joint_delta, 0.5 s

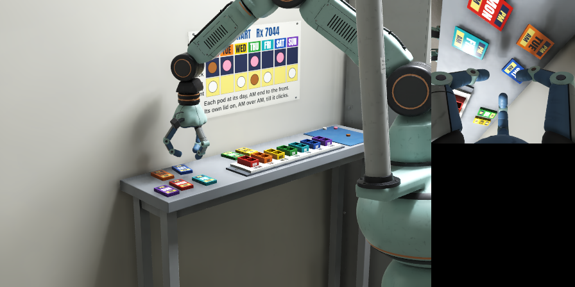R joints -28 40 85 -5 48 33, 489 270 901, 0 -1 -100, 100 -2 0, 50, tips 0 -34 135, 28 16 133, -28 16 133. Torso joints 280. Base. Camera -861 1261 1416, 75 -60 -28, -63 -78 -2

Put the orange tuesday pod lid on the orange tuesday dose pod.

R444585354499558563499t500502499i500501499m500501499 B500500500
